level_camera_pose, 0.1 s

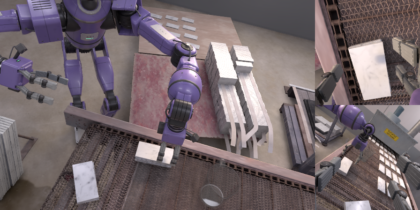R -241 614 601, 97 18 -17, -9 -39 -92, 101. L 168 872 558, 0 100 0, -18 0 -98, 101. Camera 942, 10 73 67, 99 -14 0
R440653400597518483491461408101 L542718390500600500482500402101

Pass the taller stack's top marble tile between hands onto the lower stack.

L542723389500600500482500402101
